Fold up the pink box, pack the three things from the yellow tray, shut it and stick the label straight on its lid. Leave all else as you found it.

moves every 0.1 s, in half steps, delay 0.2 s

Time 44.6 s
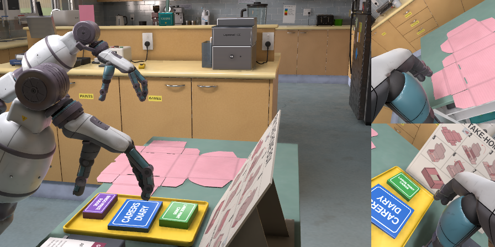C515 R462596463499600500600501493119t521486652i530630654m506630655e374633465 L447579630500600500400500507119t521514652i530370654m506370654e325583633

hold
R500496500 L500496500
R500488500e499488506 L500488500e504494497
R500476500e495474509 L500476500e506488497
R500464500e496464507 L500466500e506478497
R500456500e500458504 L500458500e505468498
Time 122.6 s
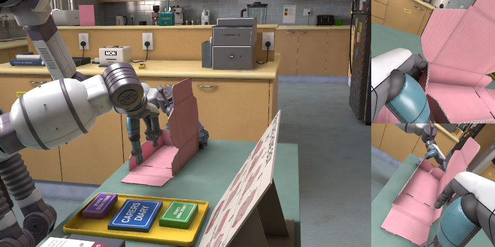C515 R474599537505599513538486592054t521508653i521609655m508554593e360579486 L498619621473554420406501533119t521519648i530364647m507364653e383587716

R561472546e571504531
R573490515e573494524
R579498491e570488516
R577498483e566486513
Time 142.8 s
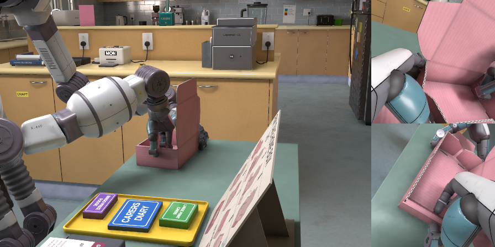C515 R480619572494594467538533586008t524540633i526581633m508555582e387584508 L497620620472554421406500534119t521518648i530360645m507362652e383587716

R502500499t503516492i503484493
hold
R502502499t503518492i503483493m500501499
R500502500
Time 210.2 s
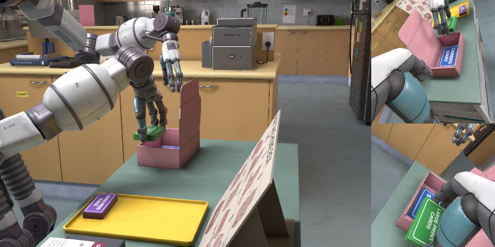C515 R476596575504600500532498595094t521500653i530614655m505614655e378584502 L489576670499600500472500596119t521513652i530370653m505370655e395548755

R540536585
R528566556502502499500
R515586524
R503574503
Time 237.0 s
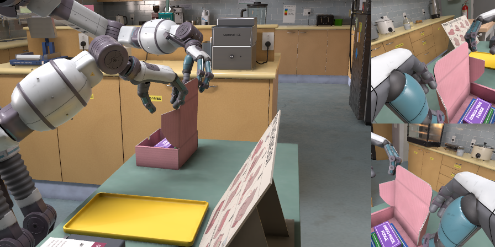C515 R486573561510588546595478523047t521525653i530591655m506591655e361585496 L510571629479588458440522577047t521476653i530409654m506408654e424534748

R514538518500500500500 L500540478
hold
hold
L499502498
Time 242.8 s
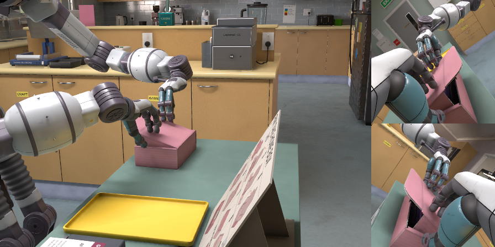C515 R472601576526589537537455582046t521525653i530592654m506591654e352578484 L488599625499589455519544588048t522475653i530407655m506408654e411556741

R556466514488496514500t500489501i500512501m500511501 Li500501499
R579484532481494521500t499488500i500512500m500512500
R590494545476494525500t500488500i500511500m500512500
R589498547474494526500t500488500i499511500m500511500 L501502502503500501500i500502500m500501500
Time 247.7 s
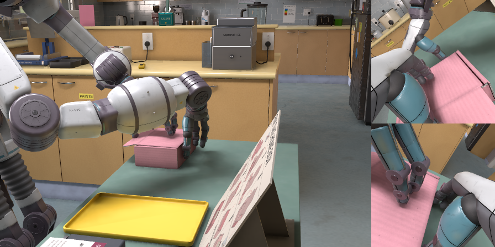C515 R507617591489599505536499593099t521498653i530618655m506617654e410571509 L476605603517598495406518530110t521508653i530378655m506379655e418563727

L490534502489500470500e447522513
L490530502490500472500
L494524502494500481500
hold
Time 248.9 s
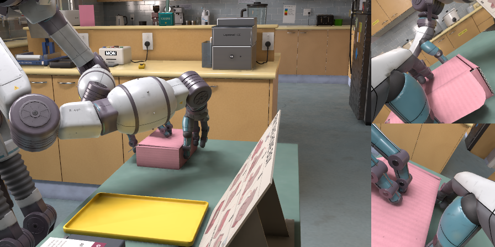C515 R507617591489599505536499593099t521499653i530618655m506617654e410571509 L474612603546587485417549527111t522509653i530377655m506378654e404569732

Rt502500500i501499499 L527472493507500523500e555478486
Rt503499500 L527474493508500525500t498491502e560476482
L529478492508500525500
Ri502500500 L531484491509502527500t499492501
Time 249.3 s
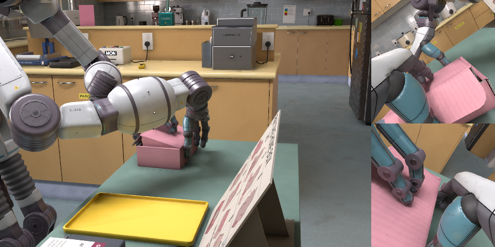C515 R507617591489599505536499593098t520499653i529618655m506617654e410571509 L478606602536593489412538528112t522509653i530377655m506377654e412566729

L531486491508502525500t499496501m500501500
Rt503499499 L521492493506500515500t500495501i500503501m500503500
L508498499502500506500t500491502i500506502m500505501
Rt503499500 Lt500501499i500500499m500499500
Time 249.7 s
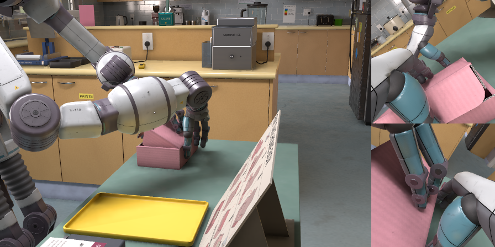C515 R507617591489599505536499593098t521499653i529617654m506617654e410571509 L483603600519598494407520530109t521505654i530376655m506377654e422562725

Ri501500501 Lm500498500
L502500499m500497500
L502500495500510500500t500501499m500499500
Ri501500500 L502498490500524500500t500499500
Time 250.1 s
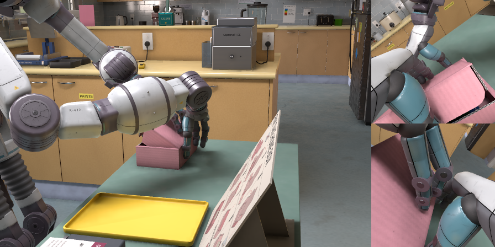C515 R507617591489599505536499593098t522498653i530617654m506617654e410571509 L484603600516599495406517530107t521506654i530378655m506378655e424562724

L504496488499534498500
Rt501500500 L504496488499536498500t500497501
L504498488497536499500t499496502e519458525
L505498487497538499500t498495502
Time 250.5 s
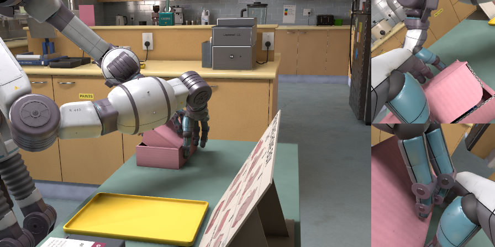C515 R507617591489599505536499593099t522498653i530617655m506617654e410571509 L484602599516599493410517540114t522511652i530377654m506377655e425558726

L504498488497538499500t498494502
Rt500499500 L502498488497538499500t497493501
R497500503498500501500 L500496489497538499500
Rt499500500i500499500 L501494493497538499500t496495500m501496499
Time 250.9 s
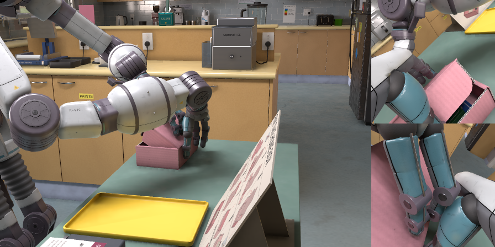C515 R507617591489599506536499593099t522498653i530618655m506617654e410571509 L485602595514598488426519565111t524509653i530377654m505379655e429550731

L500494494496538500500
Rt500501500 L500496496496538500500t494494501
Rt500501500i502499500 L503498497500528500500t492492501i501501501m500501500
Ri503499500 L503502497506514504500t490491501
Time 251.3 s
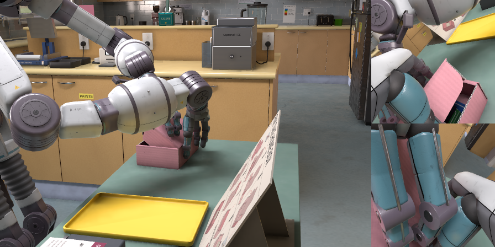C515 R507617591489599505536499593100t522498653i529618654m506617654e410571509 L484601593512598484443520580113t525510653i529376654m506377654e434542734

L502506495510508504500t487490502i502503502
Ri504499501 L504510494513506505500t486490502i503505502
Ri505499501 L504514494516506506500t485489501i504507502
L501516497516504506500t491493500i503508502
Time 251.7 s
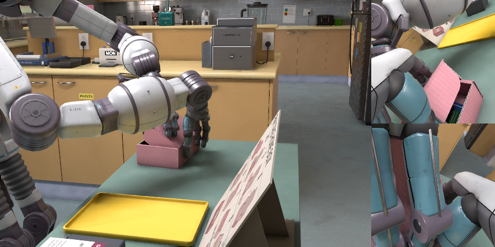C515 R508617591489599505537499593098t522499653i528617654m506617654e410571509 L484601593508598483454519587116t528511653i528372654m506377654e437537734

L494518500516504506500i503510502
L484522502516504508500t496498499
R498502501 L478524500519498509500t497499500i503512503
L478526498520492511500t498500500i504515504e523504471
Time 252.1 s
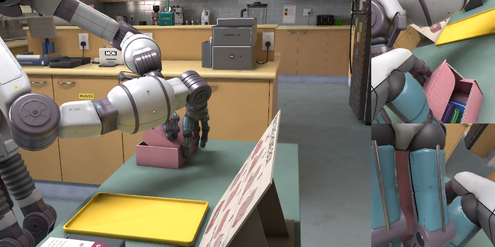C515 R507617591489599505537499593098t522499653i530618655m506617654e410571509 L484601592506599488454514588109t517503654i529371653m506377654e440535731

L478528494523486514500t499499500i504517504
L480530489523478514500t499496500i504518504m501503501
Ri501499500 L487526490521484513500t499495501i503518504m501504502
L494516496515494509500t500496501m501504502
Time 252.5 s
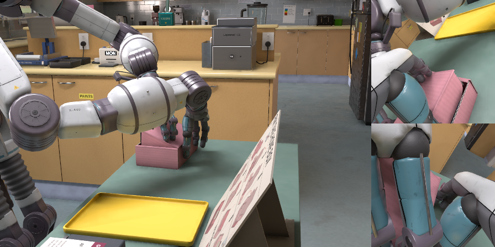C515 R507617591489599505537499593098t522499653i531617655m506617654e410571509 L480603592503600495446506584116t518508653i529371653m505374653e441537729

Ri500499500 Lt503502500i500503501m502504502
Lt504503500i499501500m501504502
R500498500t500501500m500499500 Lt503502500i498499500
R504470498t500505500i499496500m500496500 L502490510507506506500t502497500i498499499m500507501
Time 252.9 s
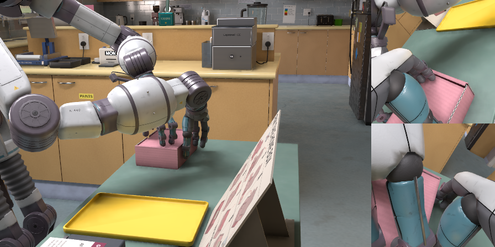C515 R507617591489599505536499593098t522499653i531617655m506617654e410571509 L479604591500600500439500579104t518504654i532385656m505375654e443540725

R507428497t500508500i499493500m500492500 L508456520507510506500t501493500i498501499m500510501
R501402482497494499500t500510500i499490500m500490500 L522444536504520505500t500490500i499505499m500511500
R484410461494488500500t499511500i500489500m500489500 L530460557502530504500t500490500i499507499m500511500
R467440438487480501500t499512500i500489500m500489500 L537484567502534504500t500490500i500508499m500511500
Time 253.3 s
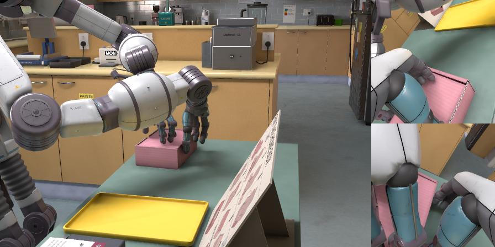C515 R508610591489599505536499593090t522503653i530613655m506613654e411569508 L479600593499600502442498581100t522502654i530384656m506381655e444537726

R460462419486474502500t500511500i500489500m500489500 L539490568499534503500t500490500i500509500m500511500e493440544
R455476408484470502500t500510500i500489500m500488500 L541492567499534503500t500491500i500510500m500511500
R454482405482470503500t500509500i500489500m500489500 L541492567498534501500t500491500i500511500m500511500
R452482405482470503500t500509500i500495500m500495500 L539492566498534501500t500491500i500511500m500511500
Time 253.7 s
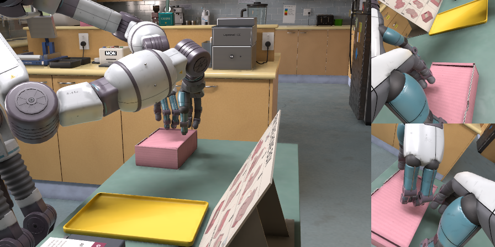C515 R502595579490599496523506597063t521516653i530600655m506600654e412562498 L486594606499600503463497593076t522490654i530394655m506394655e443524736

R452482405482470503500t500502500i500495500m500496500 L539492566498534501500t500491500i500511500m500511500
R454480405483470501500t500502500 L541492567498534501500t500491500i500511500m500511500
R454484405483472501500t500503499i500496499 L539494566499534503500t500491500i500506500m500506500
R452490405483472501500t500499500i500499500 L540494565500534500500t500499500i500502500m500501500
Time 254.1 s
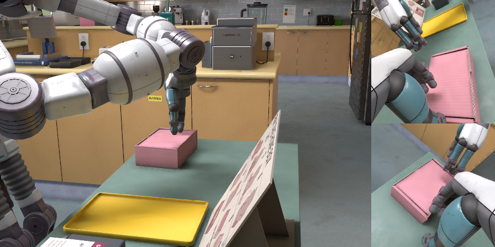C515 R494591560492598483504517598045t521526653i530591655m506590654e408554485 L494592618500600502484498599055t522481654i530406655m506406655e441517742

R451492403482470499500t500502500 L539494568500534500500t500490498i500509498m500505499
R448496402483470496500t501508499i500495499m500497499 L539492568500534500500t500498500i500502500m500502500e507492497
R448500402484470494500t500500501i500501500m499500500 L539492568500534500500t500496500e512490493
R448502402484470494500t500499500i500501500 L529494549500524500500t501490498i500505499m500503499
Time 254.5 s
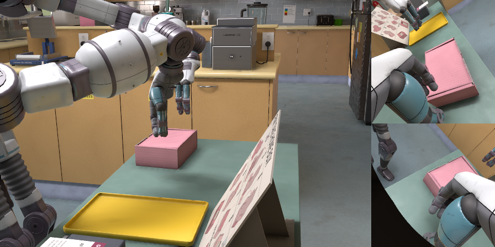C515 R483586537500595469481531593042t521526653i530588655m506588654e400547472 L503590635500600500513500599038t522473653i530415655m506414655e439516743

R450500402486472493500t499497501m500501501 L513498521503512501500t500499500i500499500m500499500
R450500402485472491500t500499500
R448500402484470492500
R448500402484470492500
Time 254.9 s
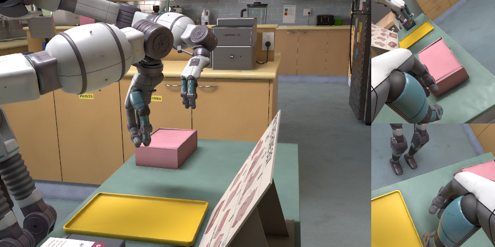C515 R472586516514591460464542583040t521528653i530588654m505588654e386539459 L509589645500600499530501595025t522464652i530420654m506418654e441515743

R449500404485470491500
R449500404486472493500
R450500402486472493500
R450504402487472490500
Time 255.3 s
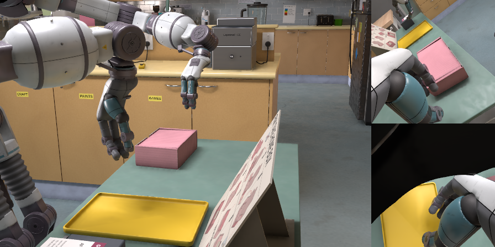C515 R462585494530584455450554568040t521528653i530588654m506588655e368527447 L509589645500600500531500595032t521468653i530416655m506416655e441515742

R448508402488470488500
R448514402490470487500
R449516400494472485500
R449518400494472485500
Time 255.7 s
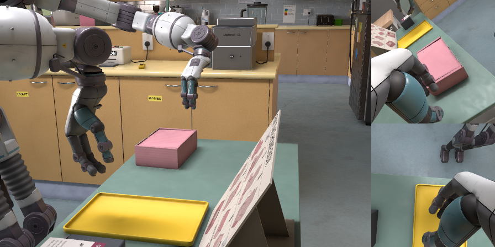C515 R452586473546577456442564550040t521528653i530588654m506588655e349508439 L509589645500600500531500595032t521468653i530416655m506416655e441515742

R450518402494470485500
R450520402494470485500
R449520400496470484500
R449520400496470484500
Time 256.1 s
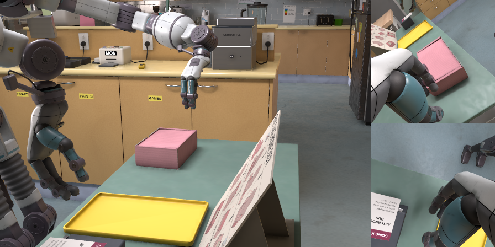C515 R442589452563569463440573534040t521528653i530588654m506588655e332482437 L509589645500600500530500595032t521468653i530416655m506416655e441515742

R451518399494472485500e473432513
R465514428495480489500
R485506469
hold
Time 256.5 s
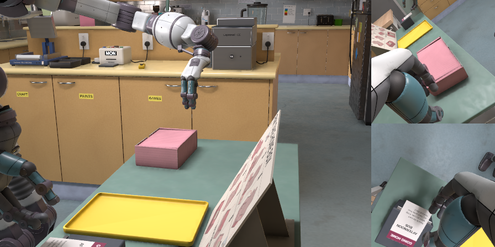C515 R433592434576561475443580519040t521528653i530588654m506588655e325463440 L509589645500600500530500595032t521468653i530416655m506416655e441515742

R501502502
hold
hold
R501530497
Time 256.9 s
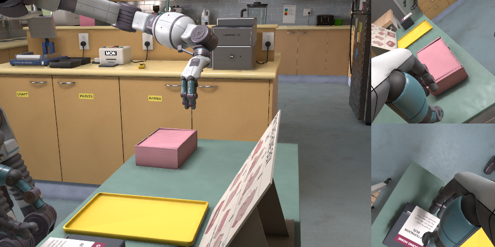C515 R430593427579557479444582514040t521528653i530588654m506588655e324461440 L509589645500600500531500595032t521468653i530416655m506416655e441515742

R502556495t500502500i500499500m500498500
R508564492t500506500i500495500m500494500
R516550491500498500500t500509500i500492500m500491500
R523530493t500511500i500489500m500489500
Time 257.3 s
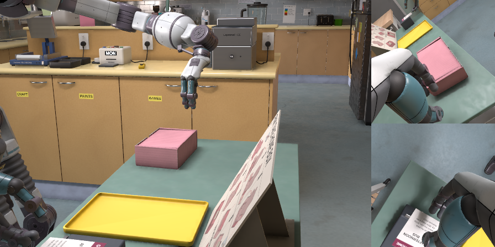C515 R430599427579558479444582515040t521528653i530588654m506588655e326465439 L509589645500600500530500595032t521468653i530416655m506416655e441515742

R524512494t500506500i500495500m500494500
R516502498t500504500i500495500m500495500
Rt500500499i500499500m500499500
Rt500504499i500497499m500497499
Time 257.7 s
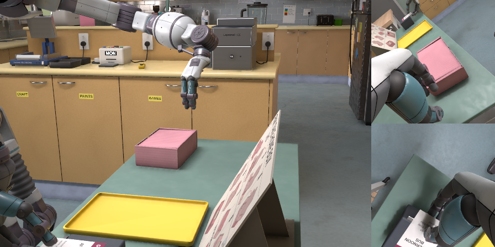C515 R434607425579558480444582514019t522538653i530578655m506577655e328474438 L509589645500600500531500595032t521468653i530416655m506416655e441515742

Rt500501500i500499500
Rt500503500i500496500m500494499
Rt500503500m500495500
Rt500504500i500495500
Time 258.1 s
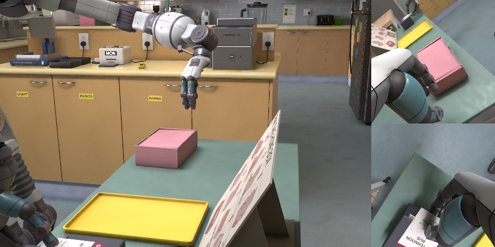C515 R435607425579558480444582514014t522541653i530575654m506574654e329475438 L509589645500600500531500595032t521468653i530416655m506416655e441515742

Ri500495500m500496500
Rt499503500i500495500m500496500
Rt499504500i500495500m500496500
Ri500495500
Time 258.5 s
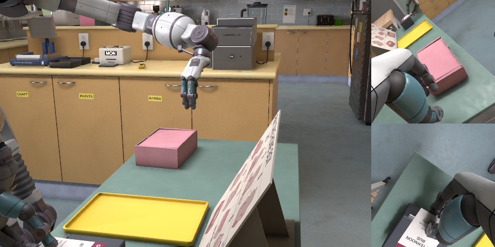C515 R435607425579558480444582514004t522544653i530570655m506568654e329475438 L509589645500600500531500595032t521468653i530416655m506416655e441515742

Rt500501499i500499499m500500499
Rt501505498i500498498m500499499
Rt501508497i500497498m500498499
Rm500498499
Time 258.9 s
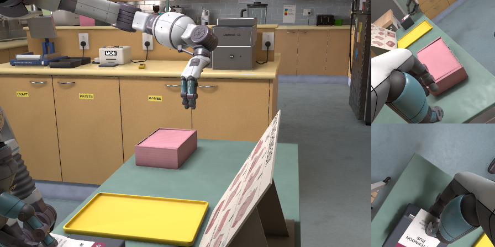C515 R435606425579558480444582514000t521545653i530566655m506566654e328475438 L509589645500600500531500595032t521468653i530416655m506416655e441515742

Rm500498499
Rt501508498i500496499m500498499
R500500500i500497499
hold
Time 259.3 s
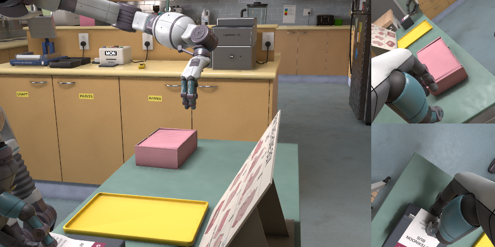C515 R435606425579558480444582514000t522546653i530565654m506566654e329475438 L509589645500600500530500595032t521468653i530416655m506416655e441515742

Rm500498499
Ri500496499
Rm500497499
hold
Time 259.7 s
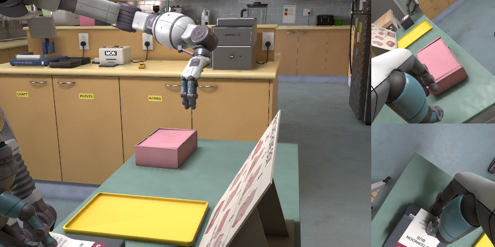C515 R435606425579558480444582514000t522547653i530566654m506566654e329475438 L509589645500600500531500595032t521468653i530416655m506416655e441515742

hold
R500488500
R500474500
R500466500t500508498
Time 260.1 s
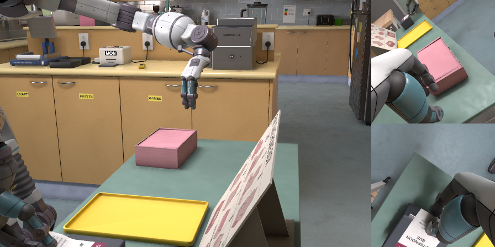C515 R435606425579558480444582514000t522547653i530565654m506565654e329475438 L509589645500600500531500595032t521468653i530416655m506416655e441515742

R500460500m501492496
R502444499i499495498m501490495
R504428500
R504424500t501506497m500498499
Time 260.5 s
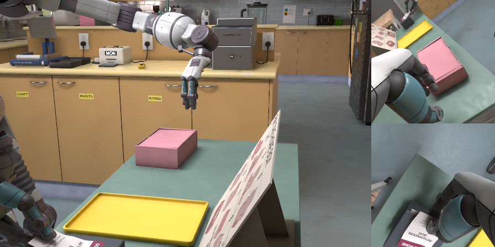C515 R436600425579558479444581514000t521550652i530565654m506572658e328471438 L509589644500600500531500595032t521468653i530416655m506416655e441515742

R507438501i500495498m500500501
R506462498t501507498i500494498
hold
hold
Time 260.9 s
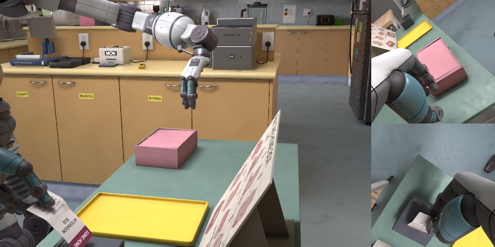C515 R437585425579558479444582514000t521549652i529564654m506568656e325461440 L509589645500600500531500595032t521468653i530416655m506416655e441515742

hold
R510498546499502498500e501516497
R522498593502502499500e502528495
R528498614502504499500
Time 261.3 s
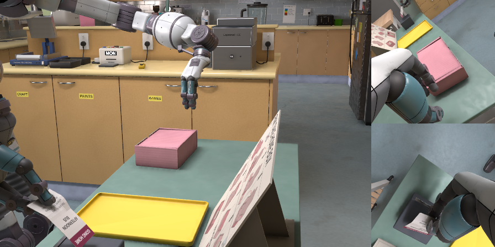C515 R437585425579558479444582514000t521549652i530565654m506569657e324460440 L509589644500600500531500595032t521468653i530416655m506416655e441515742

R527500612502504499500
R528498609
R526498608504502498500
R524500609504504498500t502508497
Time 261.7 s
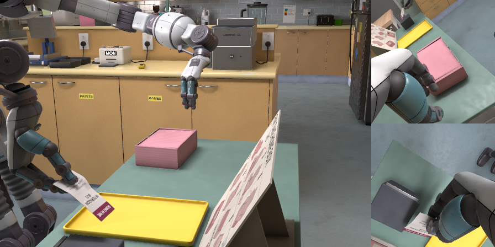C515 R443584449579557478445582517000t521549652i530565654m506569657e326467439 L509589645500600500530500595032t521468653i530416655m506416655e441515742

R527500610
R527500612502502499500
R528500609504502498500
R528500609504504498500
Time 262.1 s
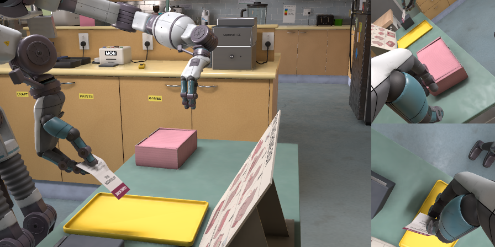C515 R449584473579557477446582519000t521549652i530565654m506569657e332482437 L509589645500600500531500595032t521468653i530416655m506416655e441515742

R527498610502504499500
R527498610502504499500e568612522
R527500610
R527500610502502499500
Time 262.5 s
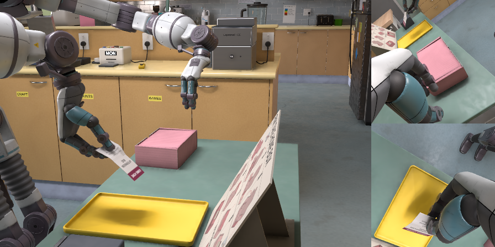C515 R454584496578557476447582522000t521549652i530565654m506569657e342505438 L509589645500600500531500595032t521468653i530416655m506416655e441515742

R525502611502504499500
R527498610504504498500 L500500500
R527498610 L500500494
R526500608502504499500 L501510465
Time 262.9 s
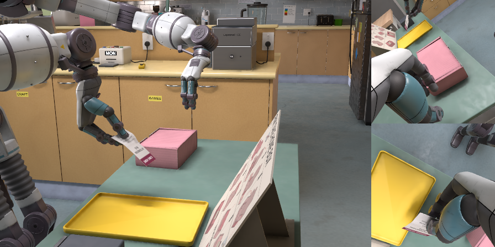C515 R459584517578557476448582524000t521550652i530565654m506569657e359528446 L509589645500600500531500595032t521468653i530416655m506416655e441515742

R528500609502504499500i500493497m500498499 L500518433
R528500609502504499500 L499524416500502500500
R528498608 L501520419e533516454
R526500608504502498500 L499512451499502498500
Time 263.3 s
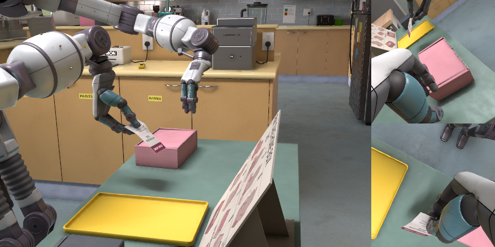C515 R466583544578557474449582527000t521550652i530565654m506569657e379547461 L509592635499600500531500595032t521468653i530416655m506416655e444517738

R525498611504502498500 L500502485
R524498614504504498500
R526498613e569540603
R527500610502502499500
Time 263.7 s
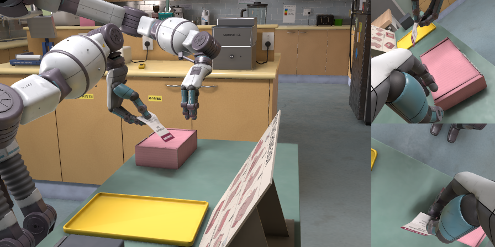C515 R472583567578557474450581530000t522550652i530565654m506569657e397559481 L509594626500600500532500595032t521468653i530416655m506416655e449519731

R527504606502504499500
R524526590
R519544570502502499500
R509534537
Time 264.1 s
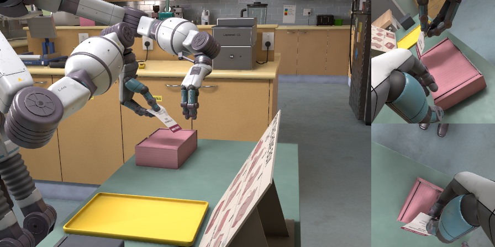C515 R477584591577557472451581532000t522550652i530565654m506569657e411566503 L509594626500600500532500595032t521468653i530416655m506416655e449519731

R502512510
hold
hold
hold
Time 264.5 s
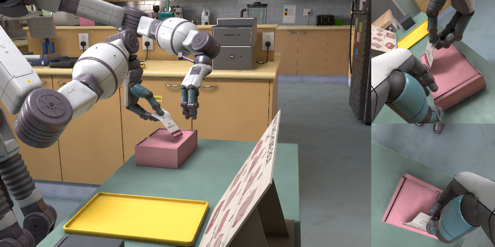C515 R479590598577557472452581533000t522550652i530565654m506569657e414569511 L509594627500600500532500595032t521468653i530416655m506416655e449519732

hold
L501500502
R500500500 L501500502
hold
